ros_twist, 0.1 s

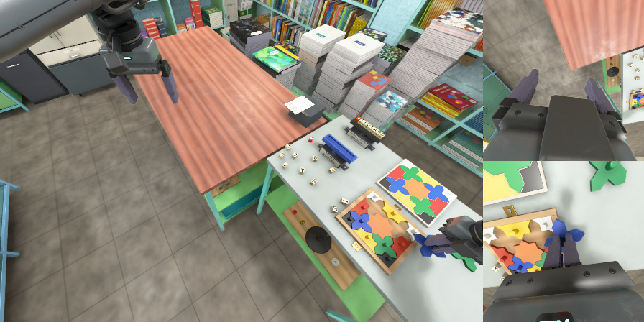R 285 -554 866, 0 0 -100, -84 -54 0, 10. L 604 214 1128, 0 0 -100, 0 -100 0, 94. Base. Camera 229 -1 1418, 53 -1 -85, -2 -100 0

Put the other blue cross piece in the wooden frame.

right_twist: {linear: {x: 0.126, y: 0.090, z: -0.007}, angular: {x: 0.00, y: 0.00, z: -0.34}}
right_gripper: {position: 0.000}
left_twist: {linear: {x: 0.000, y: 0.000, z: 0.000}, angular: {x: 0.00, y: 0.00, z: 0.00}}
left_gripper: {position: 0.094}
cmd_vel: {linear: {x: 0.000, y: 0.000}, angular: {z: 0.00}}
